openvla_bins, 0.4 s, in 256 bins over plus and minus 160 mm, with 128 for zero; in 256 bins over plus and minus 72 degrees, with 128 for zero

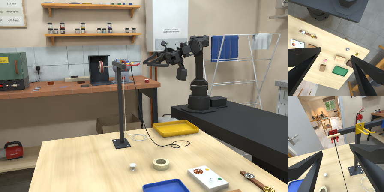R 16 -124 938, -92 36 -16, -25 -23 94, 59. L 500 -41 474, -4 98 19, 42 19 -89, 66. Camera 423, -3 -98 -21

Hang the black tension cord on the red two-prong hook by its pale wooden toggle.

164 120 134 128 127 128 230 128 128 128 128 128 128 255
